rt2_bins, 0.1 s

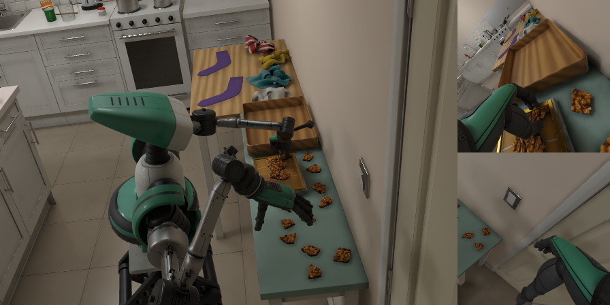R 318 -395 421, 3 -1 -100, 100 0 3, 96, tips 15 -12 123, 21 106 124, 4 106 125, -13 107 122, -28 104 102. L 525 430 41, 1 1 -100, 10 -99 -1, 27, tips 15 -25 125, 24 -66 125, 7 -69 126, -10 -41 61, -21 -39 56. Base. Camera 131 -1295 1229, 8 83 -54, 98 -17 -12

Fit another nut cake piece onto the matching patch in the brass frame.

0 128 128 128 128 128 128 0 128 128 128 128 128 128 128 128 128 128 128 128 128 128 128 128 128 128 128 128 128 164 128 128 128 128 128 128 128 128 128 128 128 129 128 128 129 128 128 128
